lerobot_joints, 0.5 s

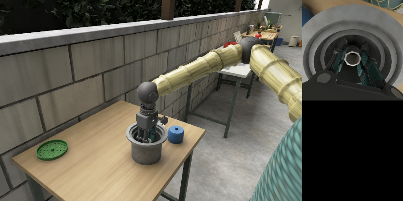R joints 109 44 64 117 -84 -73 -118, 646 -139 71, 0 0 -100, -14 99 0, 38. Torso joints 560. Camera 162 380 622, 60 -67 -44, -73 -68 4
{"j1.pos": 108.5, "j2.pos": 43.8, "j3.pos": 64.3, "j4.pos": 117.4, "j5.pos": -83.5, "j6.pos": -72.7, "j7.pos": -118.5, "grip.pos": 34, "t1.pos": 559.9}

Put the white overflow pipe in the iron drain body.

{"j1.pos": 110.3, "j2.pos": 43.3, "j3.pos": 61.9, "j4.pos": 117.6, "j5.pos": -83.0, "j6.pos": -71.0, "j7.pos": -60.6, "grip.pos": 25, "t1.pos": 559.5}
